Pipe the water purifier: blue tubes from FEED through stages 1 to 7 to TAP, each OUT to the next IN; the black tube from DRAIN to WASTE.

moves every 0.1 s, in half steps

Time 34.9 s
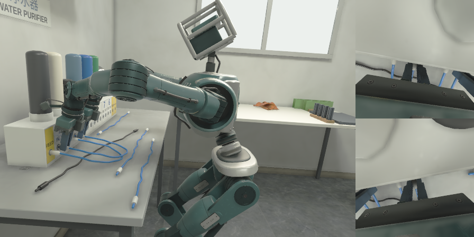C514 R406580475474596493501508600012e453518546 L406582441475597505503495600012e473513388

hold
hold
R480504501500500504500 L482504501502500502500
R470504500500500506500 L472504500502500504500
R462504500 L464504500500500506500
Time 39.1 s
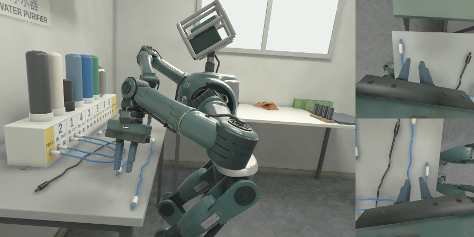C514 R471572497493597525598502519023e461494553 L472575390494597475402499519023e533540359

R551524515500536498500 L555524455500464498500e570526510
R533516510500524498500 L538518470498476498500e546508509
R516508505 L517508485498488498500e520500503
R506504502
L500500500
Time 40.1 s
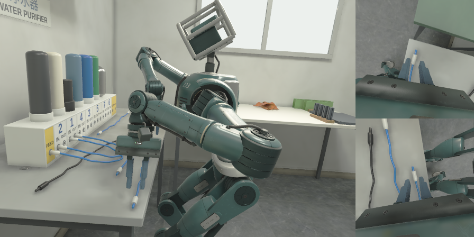C514 R479580500500596526600500501023e461496552 L481582383501597474400500499023e544543361

R499546510 L498540502
R499542510 L498536498
R500532508 L498532496
R500524506 L498524496
R500518504 L500518496
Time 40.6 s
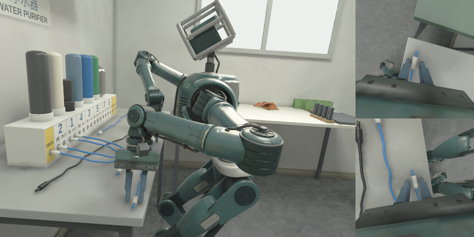C514 R478589503500596526600500501023e458501551 L480591383501597474400500499023e546541361

hold
hold
R500502500500500498477 L500504498500500500477
hold
hold
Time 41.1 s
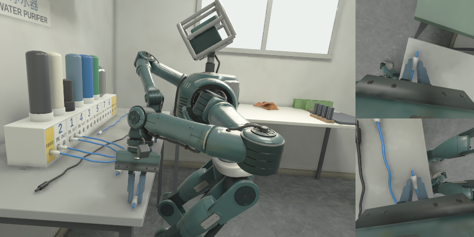C514 R478590503500597526600500501012e458502551 L481591383501597474400500499012e546541361

R500502500500500500500
hold
hold
R500494500e504490500 L498494500500502500500
R498482500500498500500 L496482502500504502500
R490456501500490500500 L489458509500510502500
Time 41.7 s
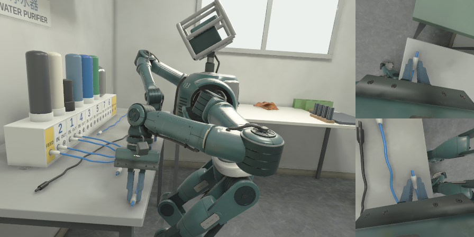C514 R478587503499597526600500502012e459500551 L480588383499597474400500501012e546541361

R482434503500484500500 L483438521500516500500
R470418502500476502500 L472422532500526500500
R460412502500468502500 L462416540500534500500
R452416503500462500500 L453418549500540502500
R446428505500458500500 L445428559500544502500
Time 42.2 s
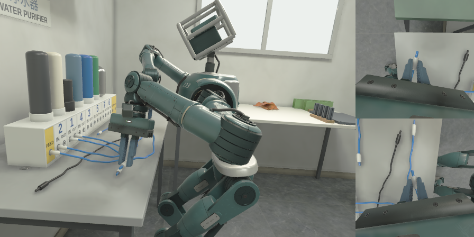C514 R470567503493597524597501526012e463493561 L472570391492597475403499526012e532535359

R438446507500454502500 L436446567500548502500
R430464506500452502500 L430464574500550502500
R426482506500450502500e500512528 L426482578502550502500e415448517
R426494506500450502500e498516528 L423494582502552502500
R426500506498450502500e494522530 L421496580502552502500
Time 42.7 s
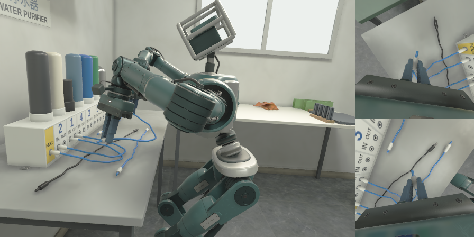C514 R449558505480597517573503568012e464495569 L451561413480597483428497569012e509522363

R422500506498450502500 L419500582502552502500
R422502506498450502500 L419502582504552502500
R424506506498448502500 L419504582504552502500
R428514506498448502500 L423512580502552504500
R430526506498448500500 L424524578502552504500
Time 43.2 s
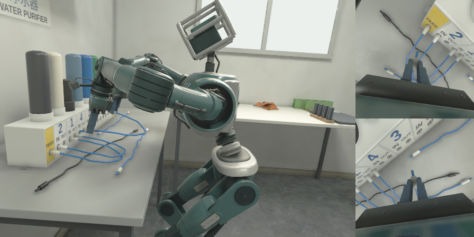C514 R429560507474596504535505594012e462503577 L430563435474597496468495595012e488515373

R434542506498452500500 L428542570502550502500
R440556505498456500500 L434556562504544502500
R448568503498464502500 L443568555502536502500e454522535
R456570502498474502500 L453570545502526500500e458524536
R470556502500484500500 L466560532502514500500e468522528
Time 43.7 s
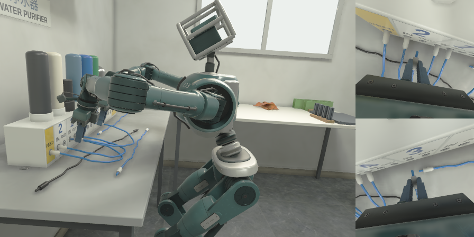C514 R415576509474596494503507600012e459515580 L415578450475597507501493600012e473519385

R482538503 L479542519500506502500
R492518500 L490520507500502502500
hold
R500500500
hold
hold
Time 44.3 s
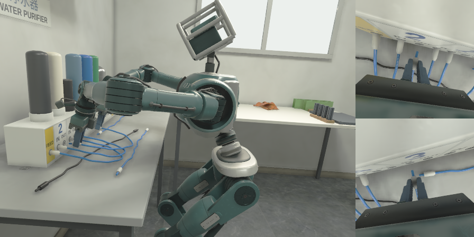C514 R413580509474596494502507600012e458518579 L413582452474596507503493600012e471522387

hold
R492500500498500500500 L492500500498500500500
R484500499 L486500499
R482500499 L482502501498500500500
R484500499500500502500 L482502501498500500500
R484500499 L484500501
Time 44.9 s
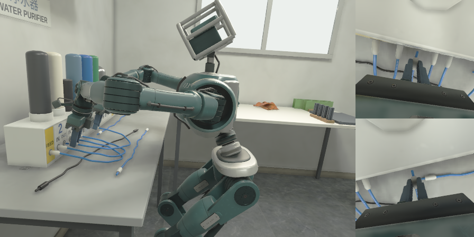C514 R409580509473596493502508600012e458519579 L409583452475597506503495600012e469522389

R484500501 L484500501498500502500
R484500501 L482500499
R482500501500500502500 L482502499500500502500
R484502501
hold
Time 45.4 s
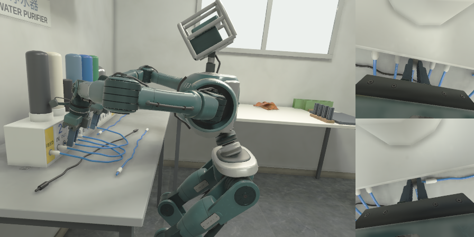C514 R407580509474596493502508600012e457519577 L407582452474597505503495600012e468522391

L488502499
hold
hold
R482504501500500504500 L480504501500500504500
R472504500 L468504500500500506500
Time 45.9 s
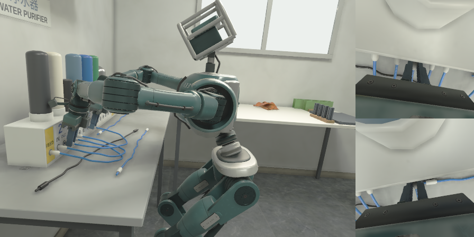C514 R406580509473596493502508600012e457519577 L406582452474596505503496600012e467522391

R464506500500500506500e497498490 L460504502502500508500
R458506502 L452504501
R458506502 L454504501
L458504502
hold
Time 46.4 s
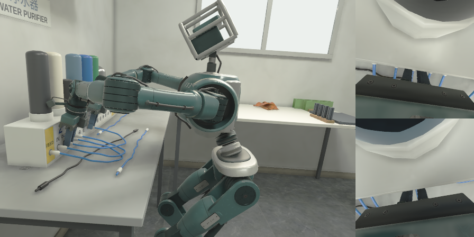C514 R405580509474596494501507600012e457519575 L404582452474596504503496600012e466522393

R468506500
R470506500 L468504500
R486502501498500504500 L486502501502502502500
R502500500498500500500 L502500500502502498500
R504500500 L506498500
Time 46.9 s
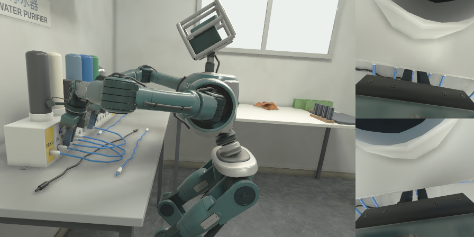C514 R405580509474596493501507600012e457519576 L404582452473596504503496600012e467522392

hold
hold
R498502502498500498500 L488498501
R496504500498500494500 L474498501502500500500
R494504500 L466498500502500502500
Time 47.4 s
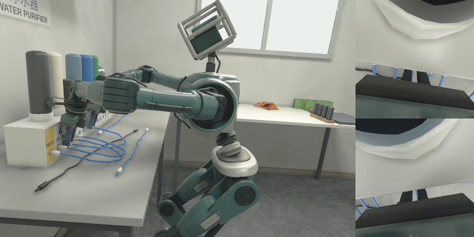C514 R405580509474596493502507600012e457519576 L404582452474596504503496600012e467522392

R494506500 L462498500502500504500
hold
hold
L464500500
hold
R494506500500500500500 L494506500500500500500
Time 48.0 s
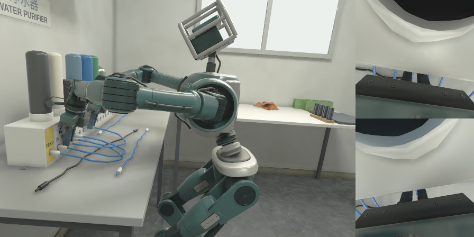C514 R405580509474596493502507600012e457519576 L404582452475597504502496600012e466522393

hold
R494506502
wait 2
R496504502498500498500 L498504502502502498500
R498502502498498496500 L504504502502502496500
R500502502
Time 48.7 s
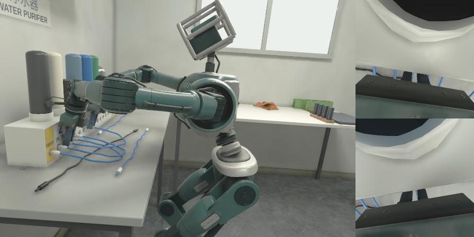C514 R405580509474596493502507600012e457519576 L404582452475597504502496600012e466522393

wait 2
R498502502498500498500 L502502502
R498502502500500498510 L500502502500500498510
R498502500500500498508 L500502502500500498508
hold
R500502500
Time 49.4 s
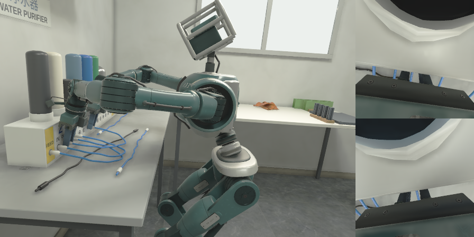C514 R404580509474596493502507600020e457519576 L404582452476597504502496600020e466522393

hold
R504494502 L502494498
R508484502 L506484496
R518466507 L516466497
R527454516500504500500 L528454498500498500500
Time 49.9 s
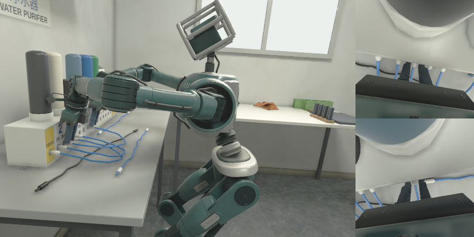C514 R407575510475597493502507600020e458517578 L406577451476597504502496600020e467521392

R532454538500512500500 L532454506502490500500
R529464560500518500503 L529464518502482500503
R519480585502528500500 L520480537502474498500
R512492601502536500500 L511494555504468498500
R508500611502542498500 L505500562506464500500
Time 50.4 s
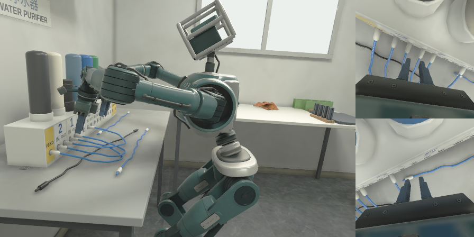C514 R413568530474597500525507597023e466513592 L412571460475597501481494598023e466516395

R506502611502542498500e543498558 L504500564506462500500
R506500611504542500500 L504500564504462500500
R508498611504540500500 L505502562504462500500
R508500613502542498500 L503502562504460502500e476486563
R506500611502542498500 L503500562504462502500e480486563
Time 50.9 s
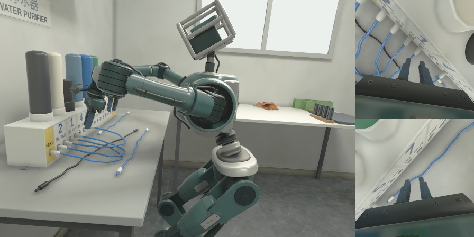C514 R415568560477597511560505580023e478514606 L413571477474596495448490585023e459514410

R506500611502542498500 L502500564504462502500
R508500611502540498500 L505502562504462502500
R508500611502540500500 L505502562504462502500
R508500611504542500500e537506526 L505500562504462502500
R508500611504542498500e533504522 L505502562504462502500
